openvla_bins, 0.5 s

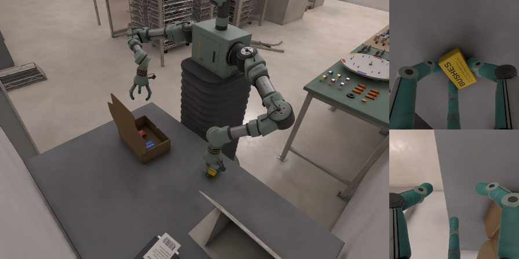R -336 -205 1488, -21 77 60, 21 64 -74, 77, tips 0 -47 147, 40 23 147, -40 23 146. L 81 206 1217, -6 74 67, -56 53 -64, 37, tips 0 31 147, 20 -14 145, -19 -13 144. Base. Camera 976, 5 -74 -67

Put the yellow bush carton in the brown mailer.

128 128 128 128 128 128 137 128 128 128 128 128 128 128 128 128 120 101 109 129 122 122 38 128 128 128 129 128 128 127 128 128 128 128 128
